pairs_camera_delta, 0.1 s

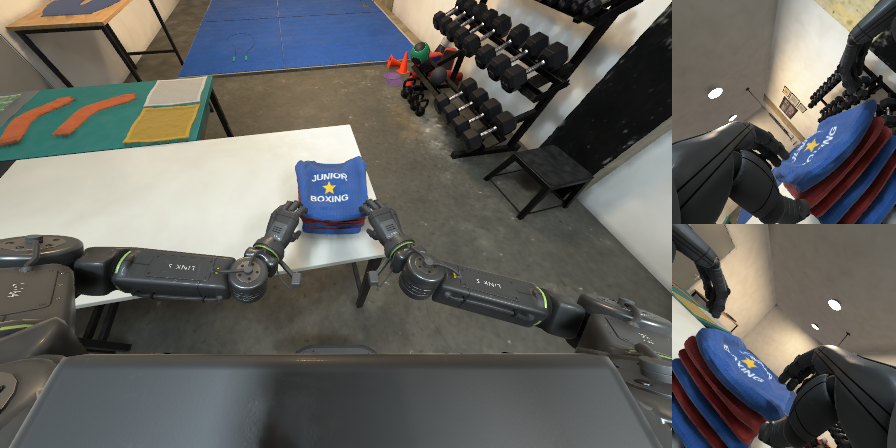R 78 -9 571, -24 -11 96, -27 -95 -18, 46, tips 12 10 105, 18 69 105, 4 69 105, -11 69 102, -23 71 92. L -89 -6 569, 21 -12 97, -24 96 17, 47, tips 13 -10 104, 17 -69 106, 3 -69 106, -11 -70 102, -23 -72 92. Base. Head 0 57. Camera 621, 0 -55 -84

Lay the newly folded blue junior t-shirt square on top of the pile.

R: position x=+12 y=-9 z=-11 rotation rx=-2.6 ry=+0.8 rz=-0.5 grip=+6 thumb thumb_x=+0 thumb_y=-3 thumb_z=+0 index index_x=+0 index_y=+2 index_z=+0 middle middle_x=+0 middle_y=+3 middle_z=+0 ring ring_x=+0 ring_y=+3 ring_z=+0 little little_x=+0 little_y=+2 little_z=+0 | L: position x=-13 y=-7 z=-12 rotation rx=-2.6 ry=-0.8 rz=+0.5 grip=+5 thumb thumb_x=+0 thumb_y=+3 thumb_z=+0 index index_x=+0 index_y=-2 index_z=+0 middle middle_x=+0 middle_y=-2 middle_z=+0 ring ring_x=+0 ring_y=-2 ring_z=+0 little little_x=+0 little_y=-2 little_z=+0 | base forward=+0 left=+0 turn_left=+0.0
